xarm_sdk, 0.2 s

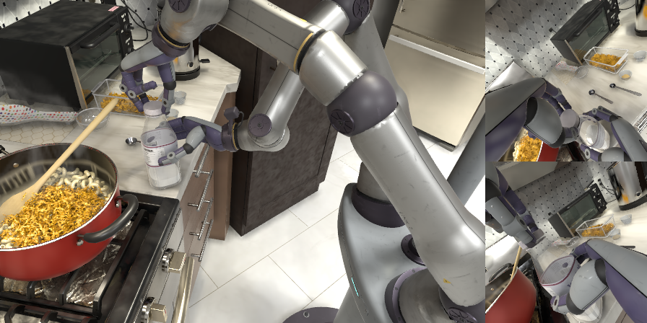R 591 -101 89, 82 45 -35, 48 -88 0, 61, tips 18 13 137, 26 91 138, 5 90 138, -15 89 134. L 592 -107 200, -2 4 -100, -92 39 4, 33, tips 18 -27 137, 25 -77 138, 5 -76 138, -11 -28 70. Camera 432 522 579, -3 -77 -64, -100 0 6
right.set_servo_cartesian([591.2, -101.1, 88.6, 179.6, -69.5, 29.2])
right.set_gripper_position(489)
right.move_thumb(17.7, 13.5, 137.0)
right.move_index(26.1, 91.0, 138.3)
right.move_middle(5.5, 90.4, 138.0)
right.move_ring(-15.2, 89.4, 133.7)
left.set_servo_cartesian([592.3, -107.2, 199.8, 177.9, 1.6, -113.0])
left.set_gripper_position(268)
left.move_thumb(18.3, -26.5, 137.2)
left.move_index(24.8, -77.0, 137.7)
left.move_middle(5.5, -75.6, 138.0)
left.move_ring(-11.0, -27.6, 70.1)

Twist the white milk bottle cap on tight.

right.set_servo_cartesian([591.1, -101.0, 88.6, 179.3, -69.5, 29.8])
right.set_gripper_position(368)
right.move_thumb(14.7, 25.5, 136.0)
right.move_index(27.1, 84.7, 137.9)
right.move_middle(4.5, 86.6, 137.2)
right.move_ring(-16.3, 87.9, 133.5)
left.set_servo_cartesian([592.5, -107.4, 199.9, 178.0, 1.6, -113.3])
left.set_gripper_position(162)
left.move_thumb(18.3, -25.5, 137.2)
left.move_index(24.8, -78.0, 137.7)
left.move_middle(5.5, -76.6, 138.0)
left.move_ring(-10.9, -27.6, 70.7)
